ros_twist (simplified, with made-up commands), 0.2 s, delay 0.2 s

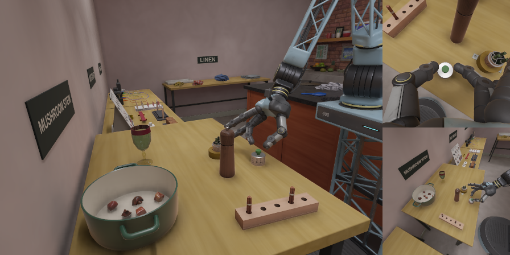R 583 97 81, 58 37 -73, 55 -84 1, 32, tips 0 -29 176, 30 125 157, 0 27 178, -30 121 160. Camera 960 740 384, -20 -93 -32, -97 23 -5

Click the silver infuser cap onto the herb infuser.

twist: {linear: {x: -0.002, y: 0.003, z: -0.013}, angular: {x: 0.00, y: 0.00, z: 0.00}}
gripper: {position: 0.032}
thumb: {thumb_x: 0.000, thumb_y: 0.000, thumb_z: 0.000}
index: {index_x: 0.000, index_y: 0.000, index_z: 0.000}
middle: {middle_x: 0.000, middle_y: 0.000, middle_z: 0.000}
ring: {ring_x: 0.000, ring_y: -0.006, ring_z: 0.005}
